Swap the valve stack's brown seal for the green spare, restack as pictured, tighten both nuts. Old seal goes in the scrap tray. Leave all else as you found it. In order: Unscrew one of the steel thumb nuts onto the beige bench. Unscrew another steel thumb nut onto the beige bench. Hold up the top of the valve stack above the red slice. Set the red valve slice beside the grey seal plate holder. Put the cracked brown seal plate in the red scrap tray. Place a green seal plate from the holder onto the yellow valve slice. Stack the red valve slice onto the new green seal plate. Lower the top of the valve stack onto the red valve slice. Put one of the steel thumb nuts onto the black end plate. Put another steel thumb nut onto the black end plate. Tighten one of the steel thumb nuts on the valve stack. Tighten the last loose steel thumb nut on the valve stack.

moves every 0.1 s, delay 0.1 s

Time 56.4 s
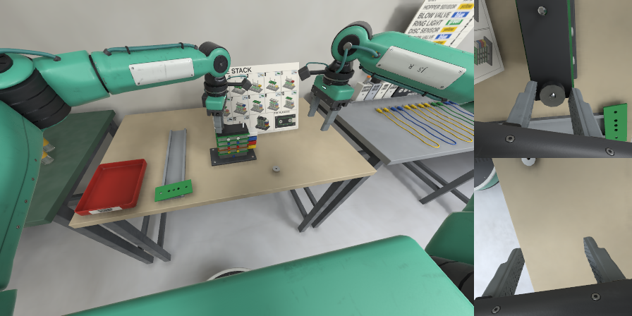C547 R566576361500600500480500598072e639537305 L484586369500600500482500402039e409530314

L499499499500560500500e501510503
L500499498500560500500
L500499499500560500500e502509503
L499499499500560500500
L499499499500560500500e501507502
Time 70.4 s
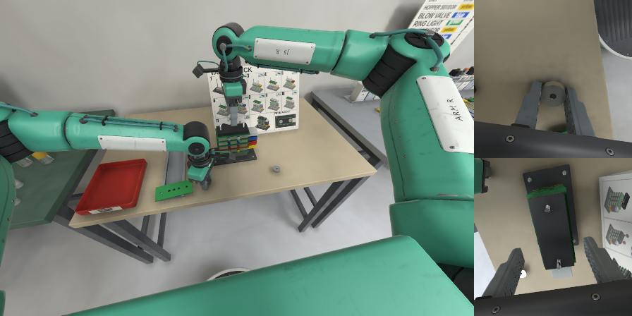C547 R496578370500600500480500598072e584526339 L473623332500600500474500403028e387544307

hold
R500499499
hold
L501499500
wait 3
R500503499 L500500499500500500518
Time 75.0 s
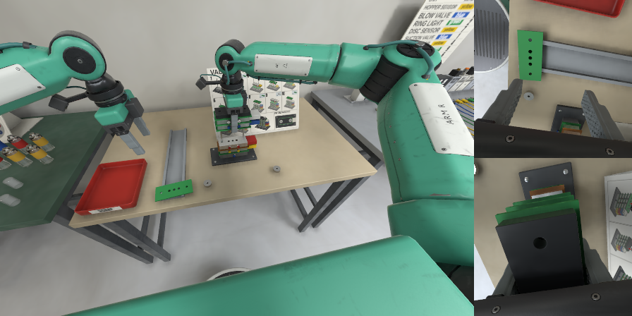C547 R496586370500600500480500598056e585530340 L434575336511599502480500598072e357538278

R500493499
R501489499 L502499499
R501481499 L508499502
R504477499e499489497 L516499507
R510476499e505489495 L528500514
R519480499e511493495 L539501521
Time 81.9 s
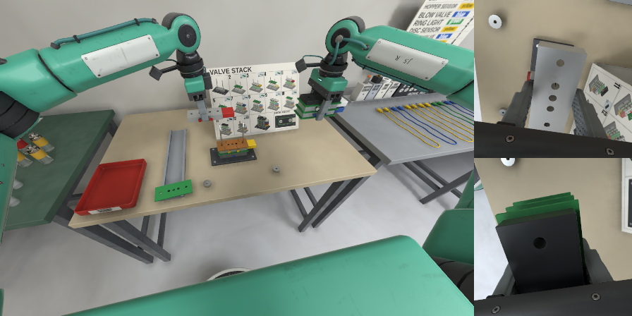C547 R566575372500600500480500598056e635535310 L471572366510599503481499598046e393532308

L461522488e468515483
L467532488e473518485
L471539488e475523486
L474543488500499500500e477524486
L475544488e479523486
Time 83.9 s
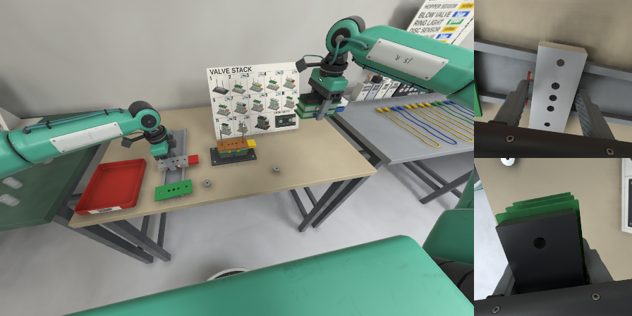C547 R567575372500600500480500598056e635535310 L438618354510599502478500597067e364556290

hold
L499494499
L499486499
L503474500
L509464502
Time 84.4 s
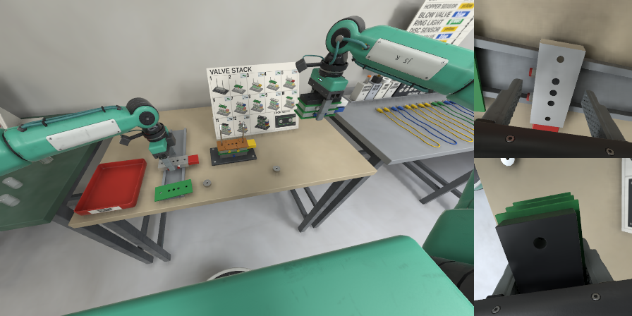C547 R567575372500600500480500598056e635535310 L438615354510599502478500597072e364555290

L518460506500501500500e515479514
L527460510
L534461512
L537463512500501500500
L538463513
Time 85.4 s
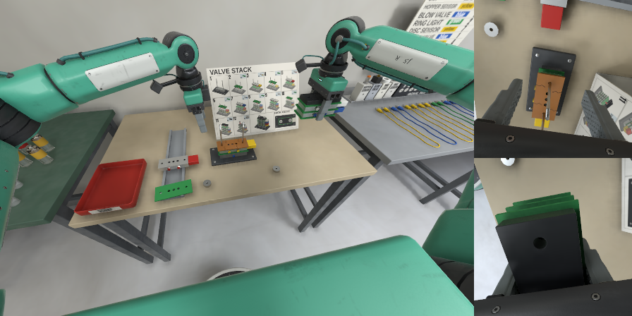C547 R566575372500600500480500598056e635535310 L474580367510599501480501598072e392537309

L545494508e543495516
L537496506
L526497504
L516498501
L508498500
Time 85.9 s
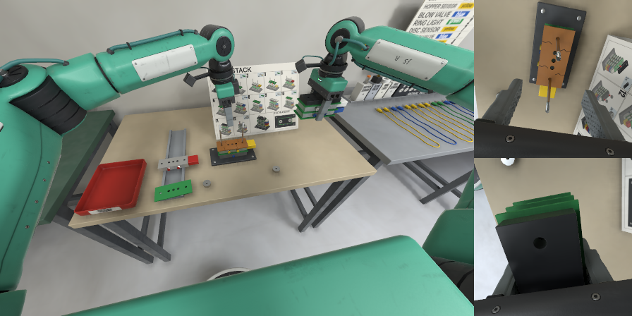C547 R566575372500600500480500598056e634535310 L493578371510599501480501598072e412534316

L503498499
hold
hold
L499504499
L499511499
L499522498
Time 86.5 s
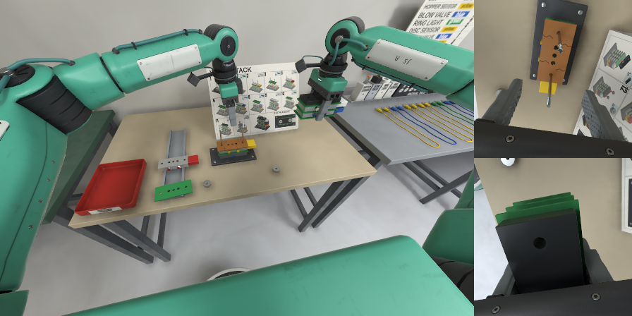C547 R566575372500600500480500598056e635535310 L495578371510599502480500598072e414534317

L498530498
L498537499e498519503
L499538499e498519502
L499538498e500521503
L499535498e500519502
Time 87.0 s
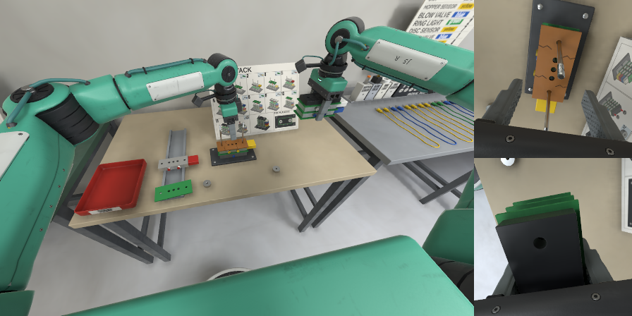C547 R566575372500600500480500598056e635535310 L495595371510599502480500598072e412543318

L499527498
L499518499
L499510499
L499506498
hold
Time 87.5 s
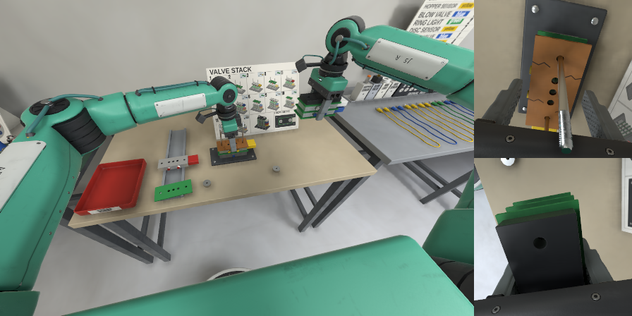C547 R566575372500600500480500598056e635535310 L495608371510599502480500598072e412549319

hold
L500498499500500500460
L500498499500500500460
L499499499500500500460
L499499498500500500490
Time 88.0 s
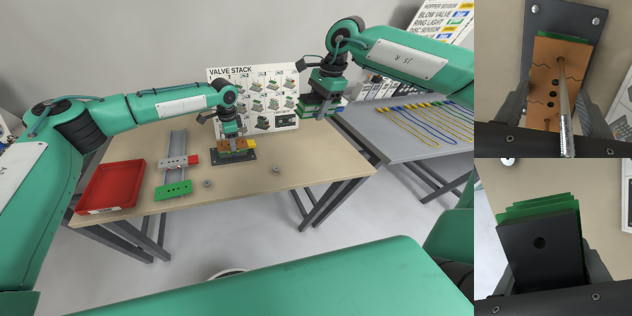C547 R566575372500600500480500598056e635535310 L495609371510599502480500598055e412550319

L499498498500500500490
L499494499501500500490
L499487499
L499476498
L499466498
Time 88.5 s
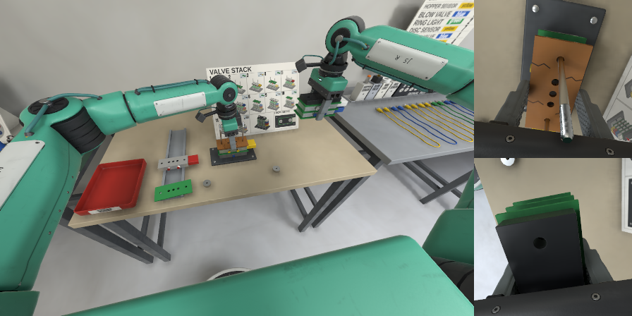C547 R566575372500600500480500598056e635535310 L495605371510599502480500598055e412549318

L499461499e504481499
L499460499e506479499
L500459499e505481498
L499460498e507482499
L494463498e502483497
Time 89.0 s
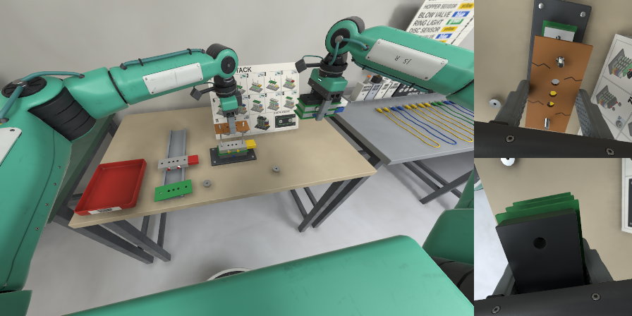C547 R566575372500600500480500598056e635535310 L495585371510599502480500598055e413539317

L488467497e496487496
L474478494e482492493
L460490490e468498489
L449497488e458503485
L446502487e457506483
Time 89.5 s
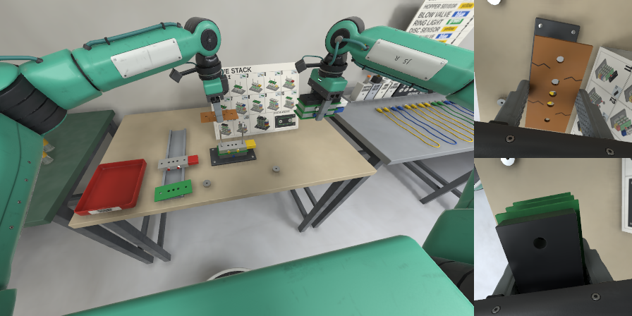C547 R566575372500600500480500598056e635535310 L482574369510599503480499598055e405532313

L446507484e456509480
L449511480e457511478
L451515477499501500500e457513475
L452518475e459514473
L452520474e461516471
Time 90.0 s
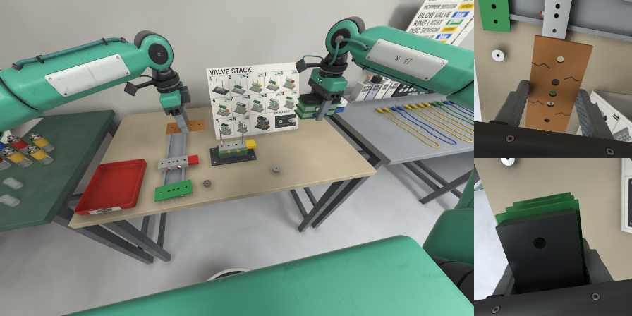C547 R566575372500600500480500598056e635535310 L455580359511599502481500598055e380537301

L453520474e462516468
L453521473e465513466
L453521473
L453521474
L453521474
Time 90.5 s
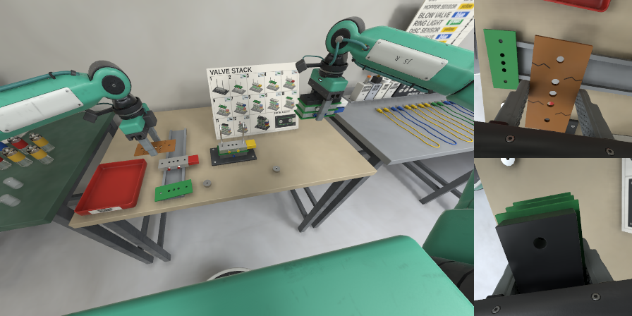C547 R567575372500600500480500598056e635535310 L430591346511599502481500598055e359544283

L453520474
L453520473e476511456
L453520473500501500500e479508455
L454521474
L459519477
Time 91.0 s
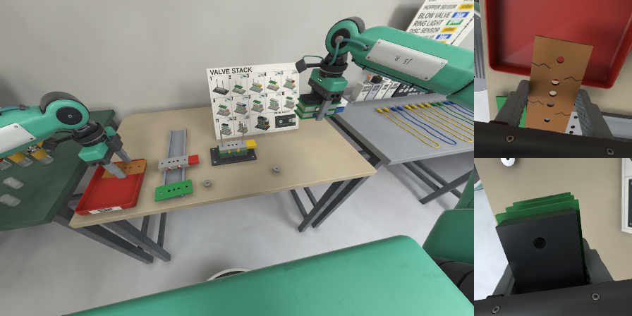C547 R567575372500600500480500598056e635535310 L405603332511599502482500598055e345551259

L465516480
L475511485
L485506490
L493502496
L498500498
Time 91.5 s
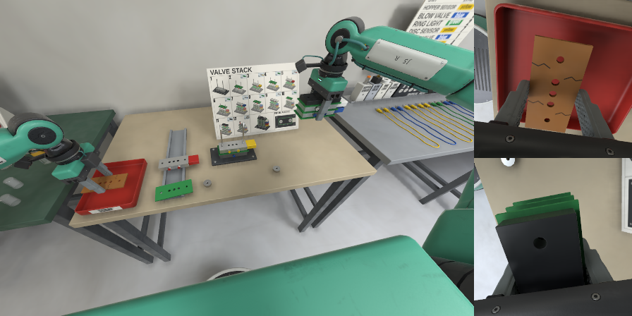C547 R567575372500600500480500598056e635535310 L391610325511599502482500598055e341555243

hold
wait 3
L501499500
hold
hold
hold
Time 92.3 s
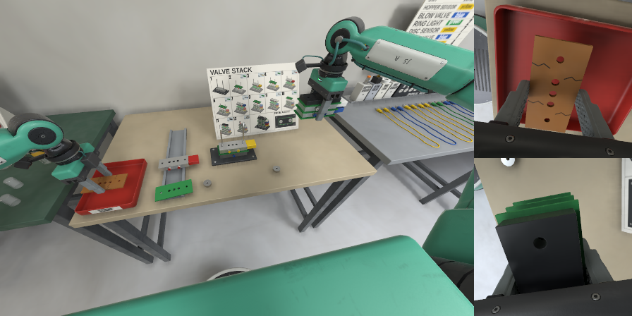C547 R567575372500600500480500598056e635535310 L391610325511599502482500598055e340555243

L501504498
L501510498
L500515499
L500518499
L500518499
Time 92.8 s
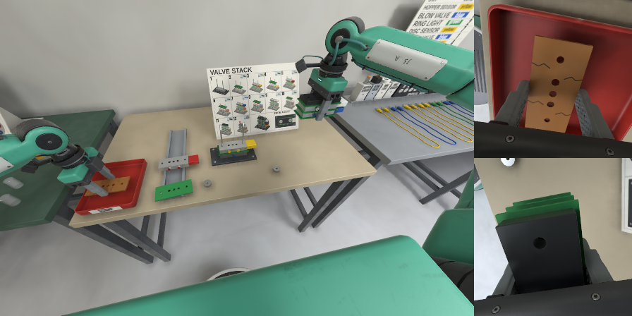C547 R567575372500600500480500598056e635535310 L392615325511599502482500598055e340556243

L500516499
L500510499
L500506498
L500502499
L500500499500500500513
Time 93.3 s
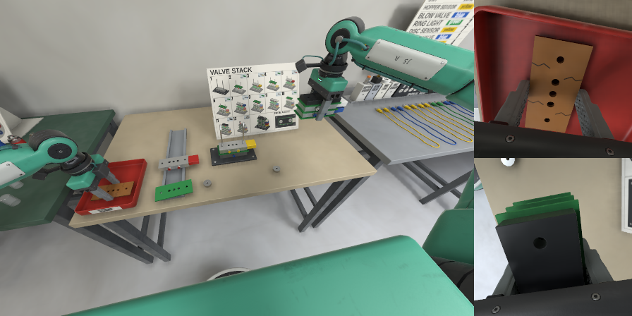C547 R567575372500600500480500598056e635535310 L392622325510599502482500598055e341559243

hold
hold
hold
L500498499
L500491499
L501482499e500493502
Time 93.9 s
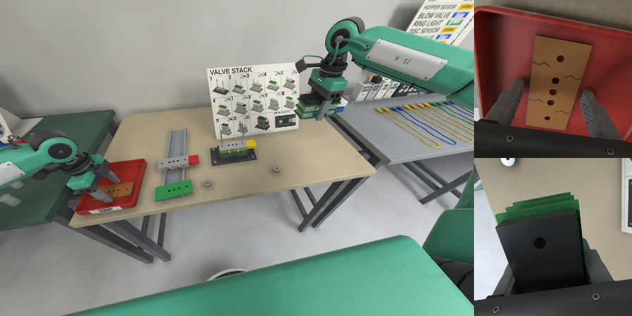C547 R567575372500600500480500598056e635535310 L392621325510599501482500598068e341559243

L503472499e500491502
L506466499500500500504e502489505
L518472499
L531482498500499500500
L542492498
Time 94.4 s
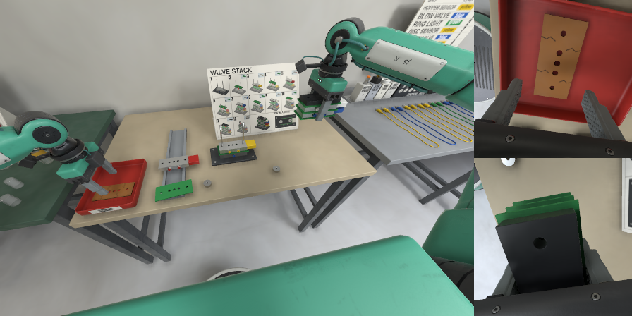C547 R567575372500600500480500598056e635535310 L397608325511599502482500598072e341554245

L549498498500499500500
L553501498500499500500
L553501498e515495539
L552501498500499500500
L551500498
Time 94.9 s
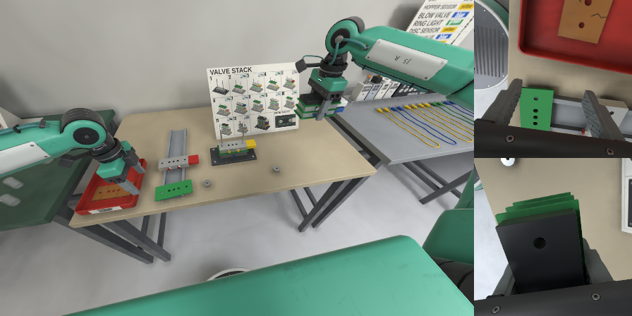C547 R567575372500600500480500598056e635535310 L424607324510600502480500598072e346552262

L546500498500499499500
L538500498
L526500498
L516500498
hold
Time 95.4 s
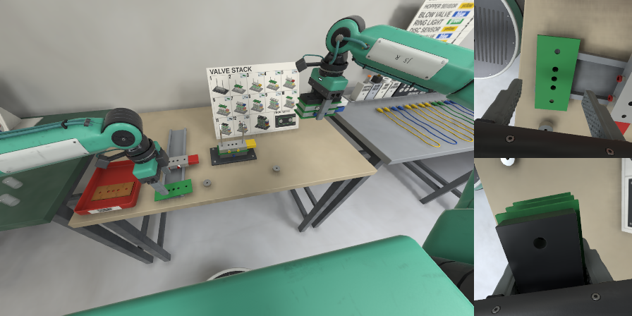C547 R566574372500600500480500598056e635535310 L444607324510599502478500598072e356552279

L501500499
hold
L499499499500499500500
hold
hold
hold
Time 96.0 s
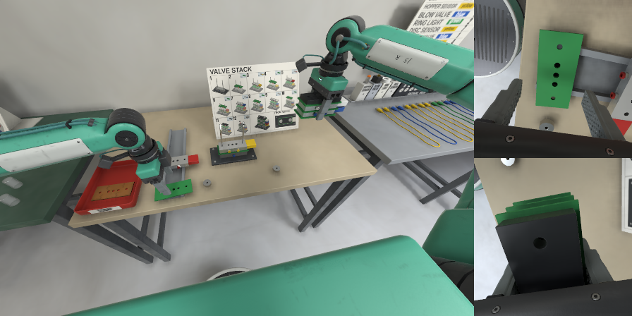C547 R566574372500600500480500598056e635535310 L445608324510599502478501597072e357552281

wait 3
L499500498
hold
L499499499
hold
L500502499501499500500
L500508500501497500500
L500515501500496500500
L500519502500495500500e503507504
L500520501e502507503
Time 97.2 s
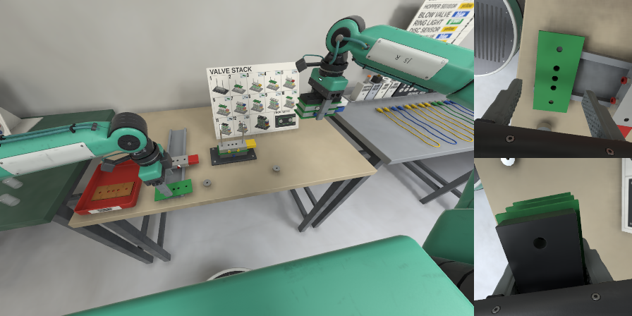C547 R566574372500600500480500598056e635535310 L445611325510599502474500597072e357554281

L500518499
L500514498
L499509499
L499505499
hold
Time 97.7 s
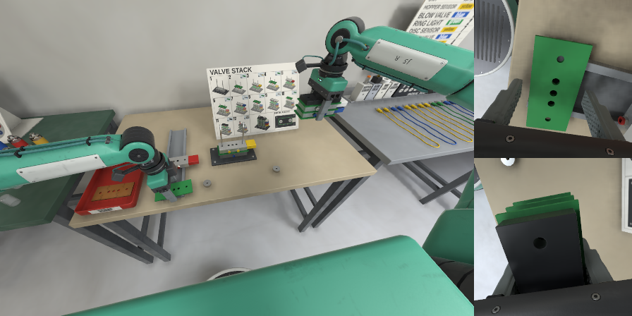C547 R566575372500600500480500598056e635535310 L445620325510599503471500596072e357558281

L500499499500499499500
L500499499500499499460
L499499499500500500460
L499499498500500500460
L499499499500500500490
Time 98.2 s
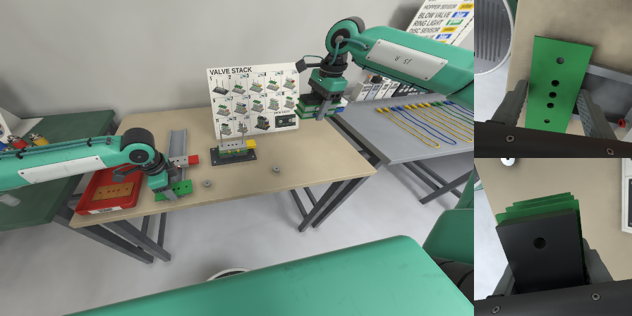C547 R567575372500600500480500598056e635535310 L445621325510599503471501596056e357558281

L500498499501500500490
L500492499501500500490
L500484500
L503473506500501500500
L507466513
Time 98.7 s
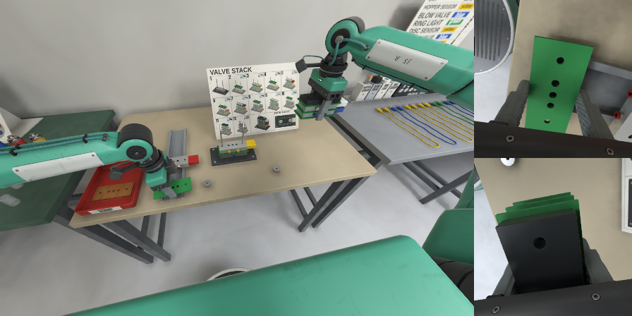C547 R566575372500600500480500598056e635535310 L445617326510599503471500596055e357557281

L512464523500502500500e516480519
L515464531500502500500e523481525
L518464535500502500500e526483527
L518464536500503500500
L518464536501503500500
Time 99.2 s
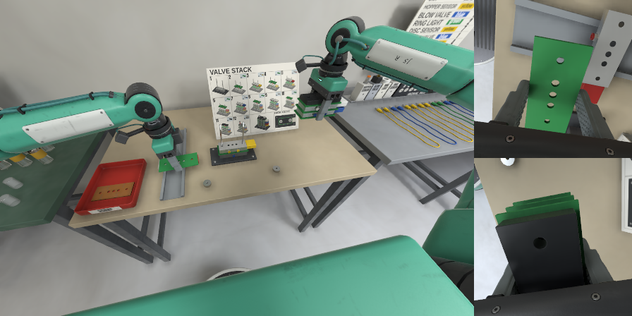C547 R566575372500600500480500598056e635535310 L453598341510599502474501597055e366547291

L518465536501502500500
L519465535501502500500
L520467534501503500500
L525473530e537485522
L532479526501501500500e539487521
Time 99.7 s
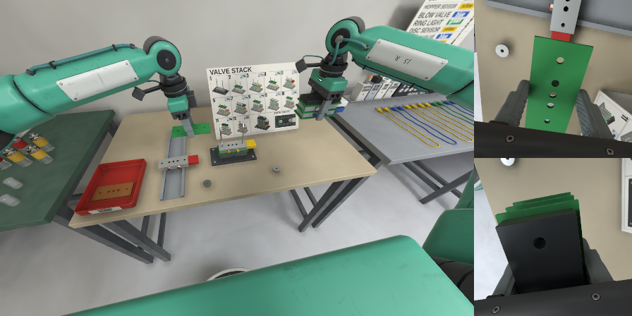C547 R566575372500600500480500598056e635535310 L463580360510599502480501598055e382539303

L540489519500501500500e542492521
L546496514e545497521
L548501510501500500500e545500519
L546503508e542500515
L535506505
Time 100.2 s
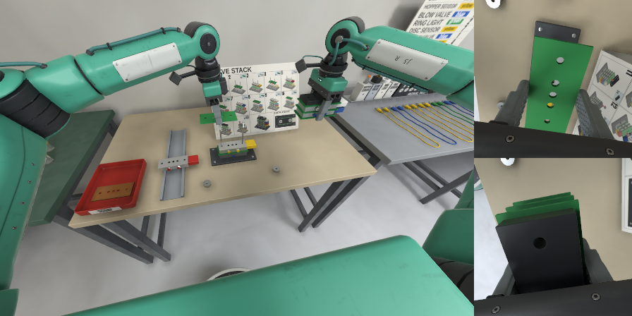C547 R566575372500600500480500598056e635535310 L486576370510600501481501598055e404535314

L522507502
L509507500
L502505499
hold
hold
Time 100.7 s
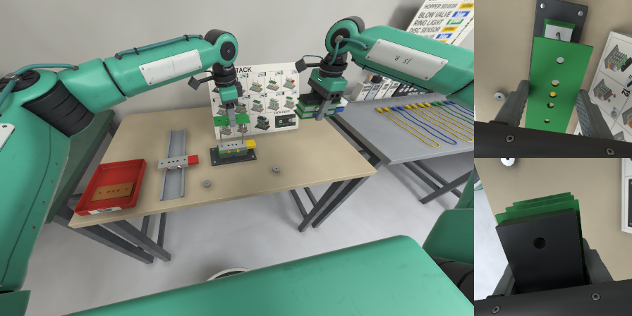C547 R566575372500600500480500598056e635535310 L495580371510599502480500598055e414536317

hold
L499500498
L499501498
L499503498
L499505499
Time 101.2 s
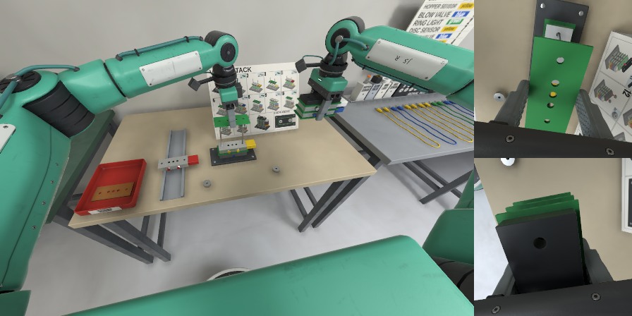C547 R566575372500600500480500598056e635535310 L495581371510599502480500598055e414537317

L499507499
L499507498
L499505498
L499502498
hold
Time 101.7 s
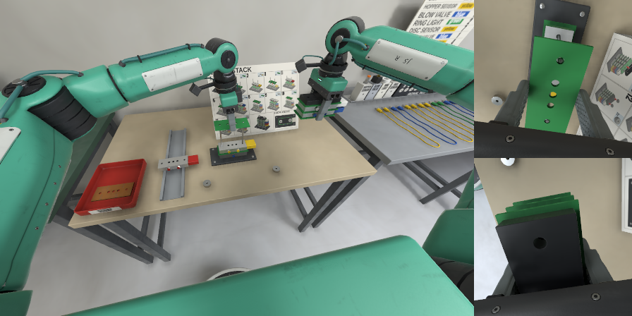C547 R566575372500600500480500598056e635535310 L495585371510599502480500598055e413539317

hold
L499499499
hold
hold
L500503498
L500508498
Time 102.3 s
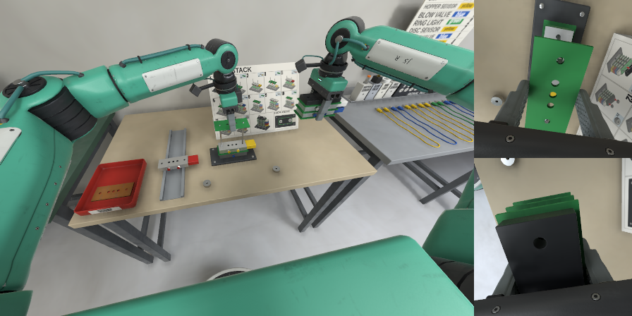C547 R566575372500600500480500598056e635535310 L495585371510599502480500598055e413539318

L499516498
L498523498
L499529499e500515502
L499531499e500516502
L499529498e499516501
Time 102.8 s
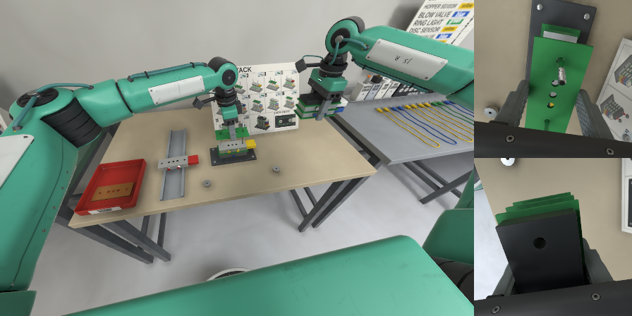C547 R566575372500600500480500598056e635535310 L495597371510599502480500598055e413544318

L499526498e500514501
L500520498
L500513499
L499507499
hold
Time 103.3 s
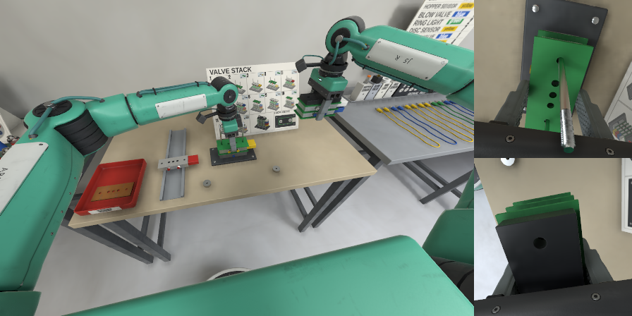C547 R566575372500600500480500598056e635535310 L495608371510599502480500598055e412550319

L499500498
L499499498500501500517
hold
hold
hold
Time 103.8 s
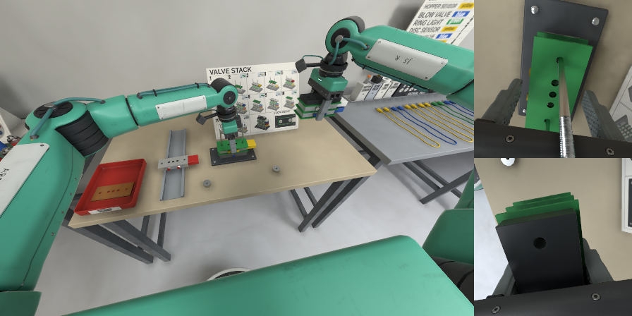C547 R566575372500600500480500598056e635535310 L495609371510599502481500598072e412551319

L500497499
L500491499
L499482498
L497471498
L493465497
L483469496e488486495
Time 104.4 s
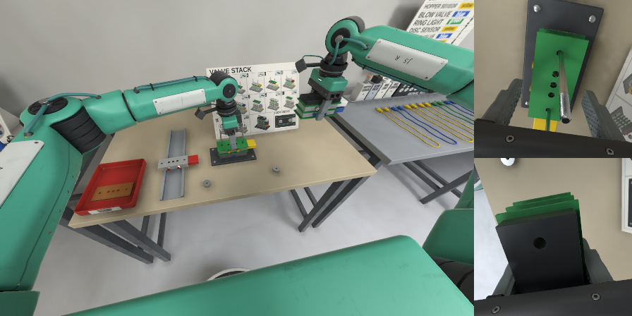C547 R566575372500600500480500598056e635535310 L495602371510599502481500598072e412548318

L471479493500499500500e478489492
L459490491e466495487
L451498489e460502484
L448503487e457506481
L450507486e460506480
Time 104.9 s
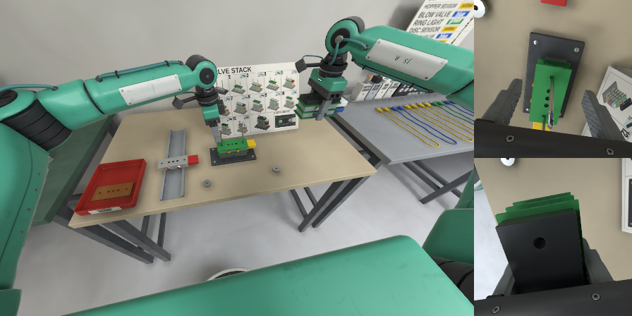C547 R566575372500600500480500598056e635535310 L478593368510599502480500598072e397543313

L452513485500499500500
L454517484
L454519483500499500500
L455519483500499500500e468511475
L460518484499499500500e472508476
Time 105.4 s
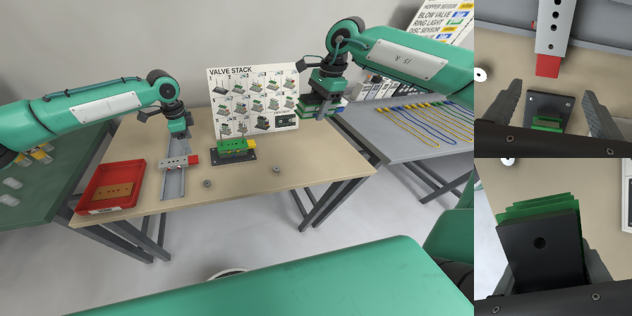C547 R566575372500600500480500598056e635535310 L453601360510599503479500598072e376548300

L467514487500499500500
L477509490500499500500
L485506493
L493502497
hold
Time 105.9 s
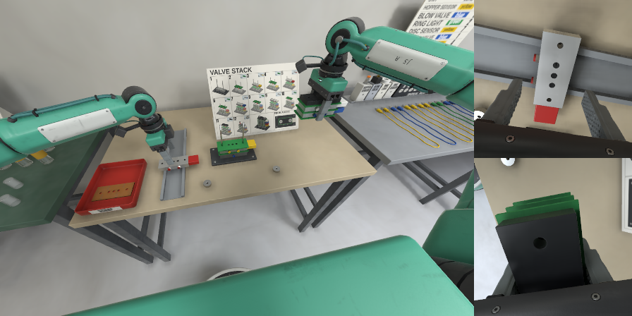C547 R567575372500600500480500598056e635535310 L438608355511599502477500597072e364552290

hold
hold
L499504498
L499509498
L500514499
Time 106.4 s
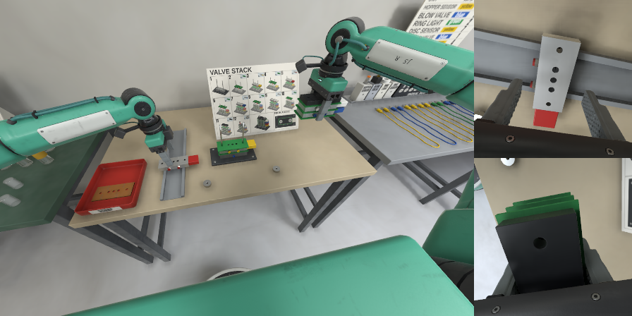C547 R566575372500600500480500598056e635535310 L437610354510599502477500597072e364552289

L500517499
L500517498
L499514498
L499509499
L500506499
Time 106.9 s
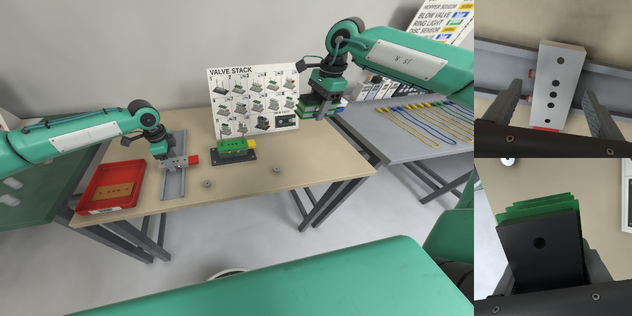C547 R566575372500600500480500598056e635535310 L437618354510599502477500597072e364557290

L500502499
hold
L499499498500500500460
L499499498500500500460
L499499499500500500460
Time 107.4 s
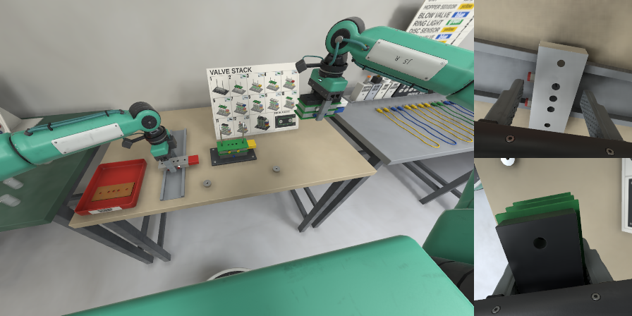C547 R566575372500600500480500598056e635535310 L438619354510599502477500597058e364558290

L499499499500500500460
L500498499500500500490
L500491499500500500490
Re498499502 L501481499500500500490e502489502
L505468501
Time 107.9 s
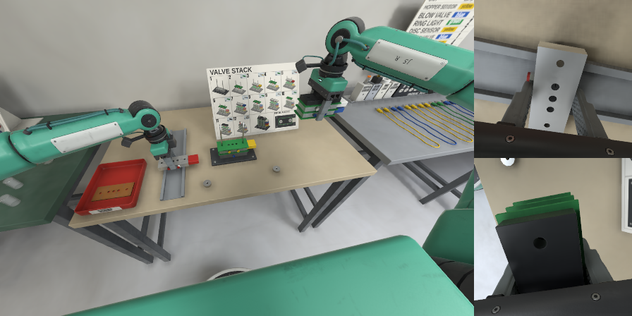C547 R567575372500600500480500598056e635535310 L438617354510599502477501597046e365557290

L510458504
L516451507500501500500
L521449510
L525450510501501500500e523475518
L526450511501501500500e526473518
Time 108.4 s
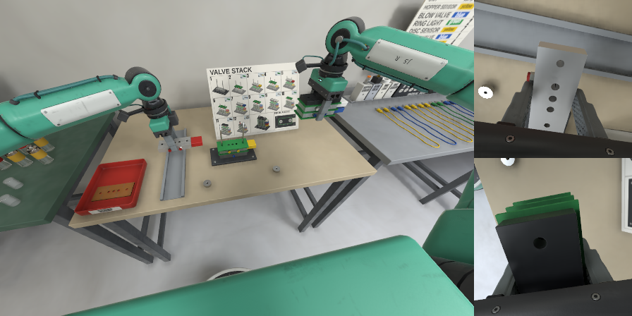C547 R567575372500600500480500598056e635535310 L446594358510599501479501598046e370547295

L528454510e528476518
L531460510500501499500e531480519
L537472510
L543483510
L550493509
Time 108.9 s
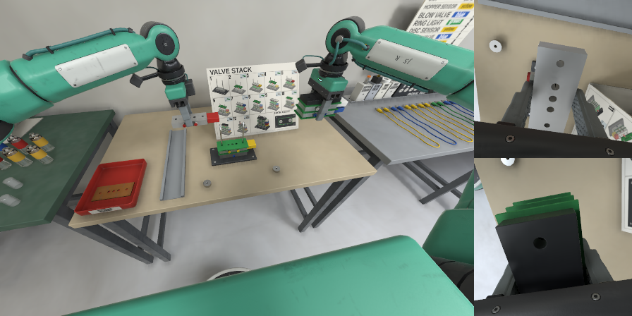C547 R566575372500600500480500598056e635535310 L463575365510599501480501598046e385535304

L552498509e545497522
L553502509e547498520
L550503508e545501517
L538505506e537502513
L524506503
